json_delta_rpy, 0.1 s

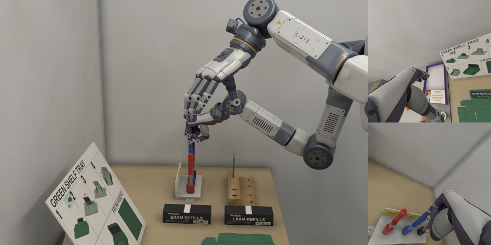R 400 -612 166, 16 -17 -97, 65 -72 24, 0, tips 21 44 81, 17 50 125, 6 43 74, -10 40 66, -22 39 60. L 623 -5 452, 0 0 -100, -100 0 0, 96, tips 15 12 123, 21 -106 124, 4 -106 125, -13 -107 122, -28 -104 102. Base. Camera 1090 915 718, -38 -88 -27, -92 40 0

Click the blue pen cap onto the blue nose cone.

{"right": {"position": {"x": -0.5, "y": -0.4, "z": -1.2}}, "left": {"position": {"x": -2.5, "y": 4.2, "z": -0.1}, "rotation": {"roll": -0.2, "pitch": -0.1, "yaw": 0.0}}}
